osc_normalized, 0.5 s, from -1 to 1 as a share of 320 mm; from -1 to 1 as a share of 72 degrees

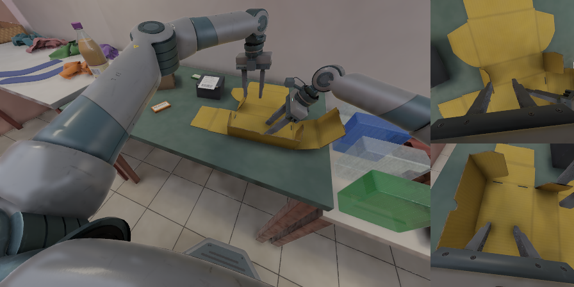R 645 -55 18, 0 44 -90, 100 1 0, 64. L 764 42 92, 1 -17 -99, -10 -98 16, 56. Base. Head 17 49. Camera 127 22 465, 62 19 -76, 30 -96 0

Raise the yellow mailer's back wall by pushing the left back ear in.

[0.000, 0.000, 0.000, 0.000, 0.000, 0.000, 0.00, 0.014, 0.107, 0.016, 0.048, -0.114, -0.597, -0.29, 0.000, 0.000, 0.000, 0.000, 0.000]
